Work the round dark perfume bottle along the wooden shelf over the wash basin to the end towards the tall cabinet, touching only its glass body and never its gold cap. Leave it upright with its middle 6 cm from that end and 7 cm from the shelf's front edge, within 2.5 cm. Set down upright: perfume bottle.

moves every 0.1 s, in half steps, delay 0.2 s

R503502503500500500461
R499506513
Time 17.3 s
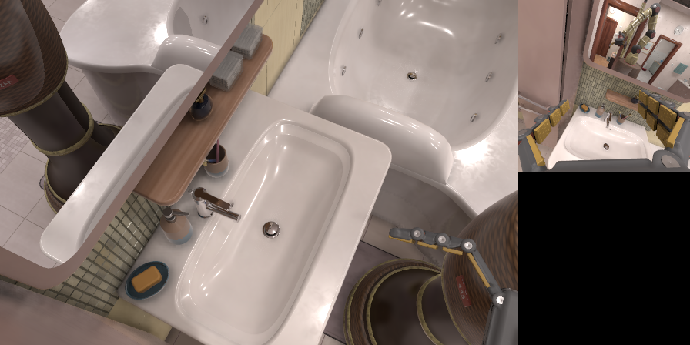C563 R535625273413532538526463589132e641518291

R495512526497502500500
R487522546494504500500
R479534568492506500500
R471544586492508500500
R467550596490508499500
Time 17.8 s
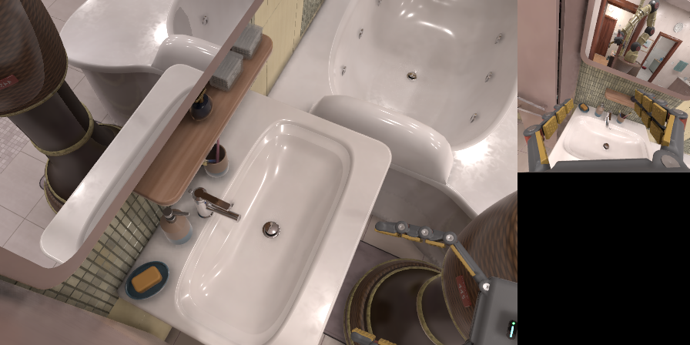C563 R533629278414533539527465590117e640518291

R467552598490508499500
R465552600489510500500
R465552600489510500500
R463552600489510500500
R464552601490510499500
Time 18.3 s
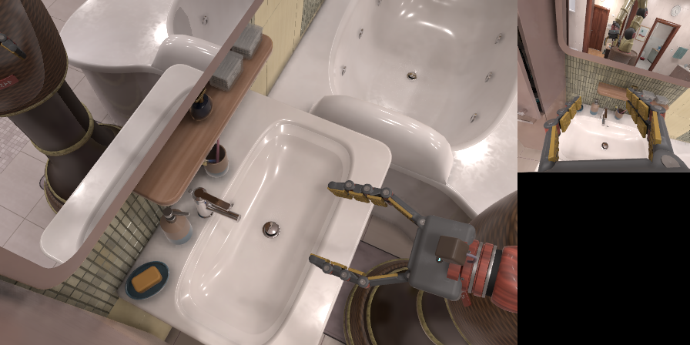C563 R524641301417537542533473590093e632522290

R464552601492510500500
R463554600490510502500
R461554598489510500500
R461554598489510500500
R460552597490508499500
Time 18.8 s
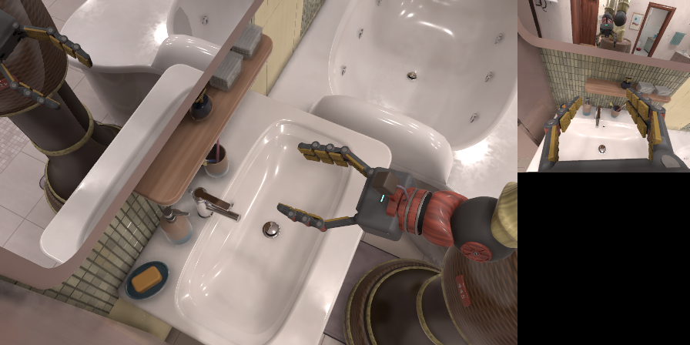C563 R515654325421542544540481590093e617530296

R460554597490508499500
R457552597489510500500
R457554594489510500500
R455554593489510500500
R453554593490510499500
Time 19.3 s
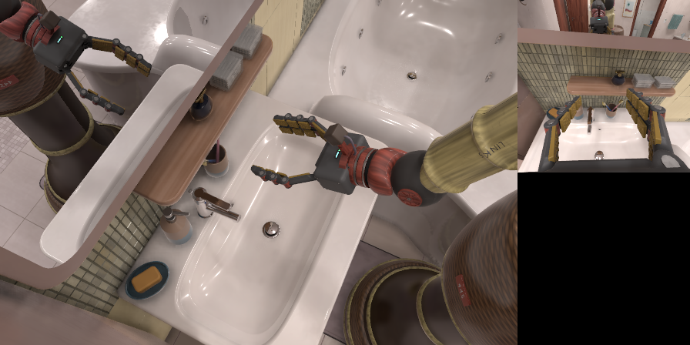C563 R504668349424547546547490588093e601539307

R450554590492510500500
R447552585492508500500
R447550576492508500500
R450538558492504500500
R458528535494500500500
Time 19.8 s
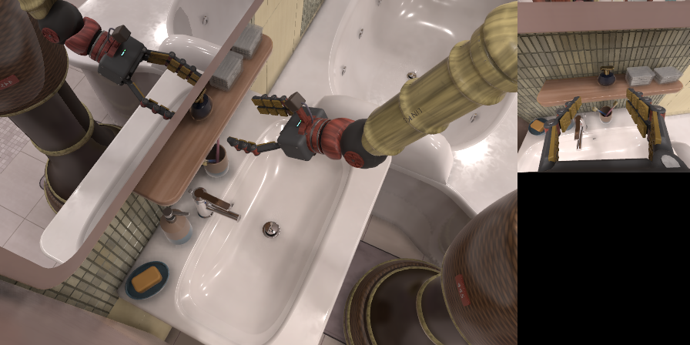C563 R492681371429551548555498583093e588552320

R473514516
R489506503501496499500
R496500499
hold
hold
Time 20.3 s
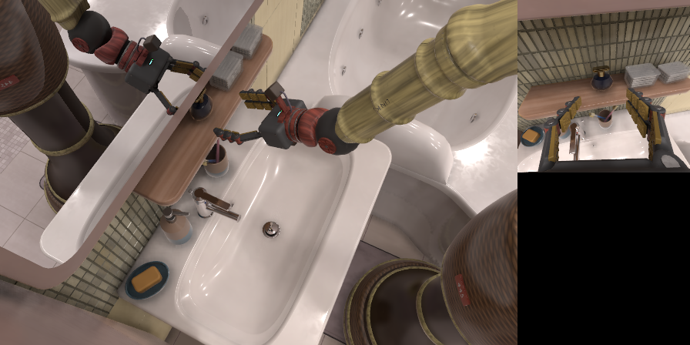C563 R485686378430553548557501582093e584560325

hold
R499502501
R492508506
R482516510501496501500
R467528521503496503500
R453534529504494504500
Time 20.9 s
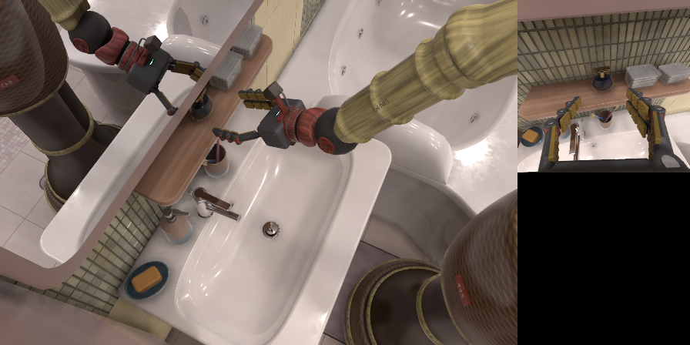C563 R485686378430553548557501582093e583560325

R440534537
R437530540503492503500
R441520535
R454514528
R464504521503496500500
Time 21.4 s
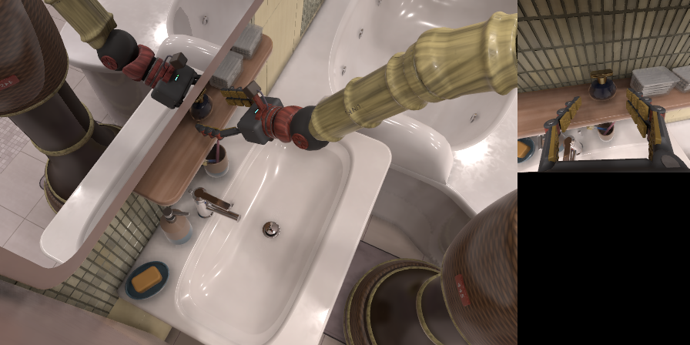C563 R472694386429551548556501583093e581577327

R476506513
R487504507
hold
hold
R503502506
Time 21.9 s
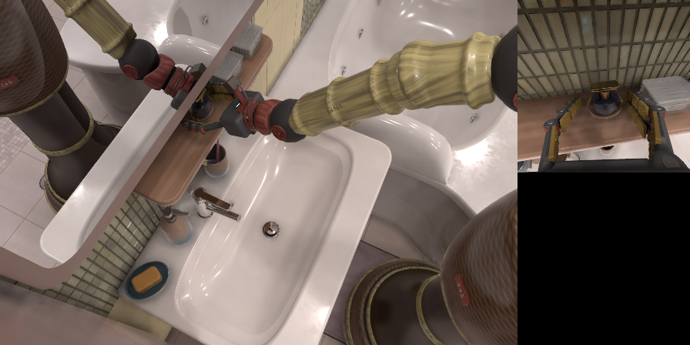C563 R464696391428550548554499584093e580585329

hold
R502504504499500501470
hold
hold
hold
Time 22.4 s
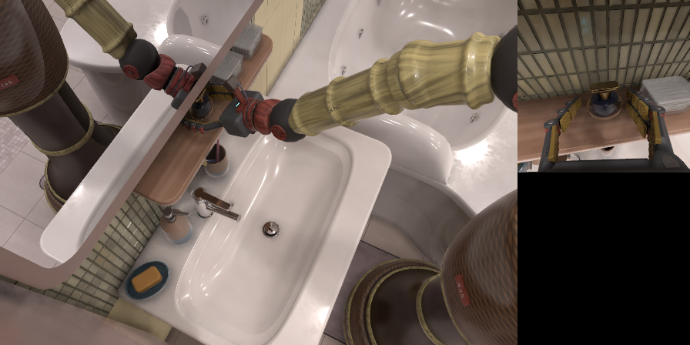C563 R464696391428550548555500584093e580586329

hold
R502504504
R503504503499500501500
R503506503
hold
